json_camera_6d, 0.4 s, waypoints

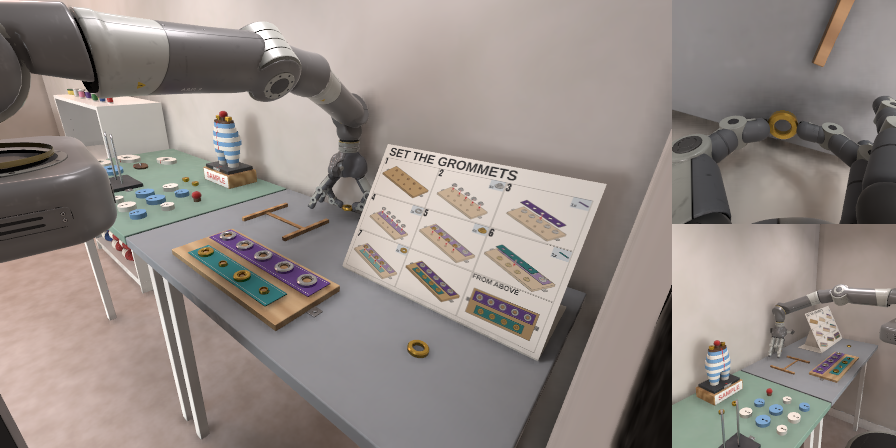R 35 -51 1091, -1 91 41, -90 -19 39, 29, tips 0 -28 158, 30 107 170, 0 24 159, -30 107 170. Camera 435, 1 -91 -41
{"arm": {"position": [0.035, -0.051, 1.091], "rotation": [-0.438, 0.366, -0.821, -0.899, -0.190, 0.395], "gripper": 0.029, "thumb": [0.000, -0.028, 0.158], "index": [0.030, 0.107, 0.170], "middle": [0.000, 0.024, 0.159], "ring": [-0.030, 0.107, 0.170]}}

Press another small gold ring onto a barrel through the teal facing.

{"arm": {"position": [-0.002, -0.053, 1.044], "rotation": [-0.350, 0.380, -0.856, -0.937, -0.156, 0.313], "gripper": 0.015, "thumb": [0.000, -0.026, 0.157], "index": [0.030, 0.106, 0.170], "middle": [0.000, 0.022, 0.159], "ring": [-0.030, 0.105, 0.171]}}
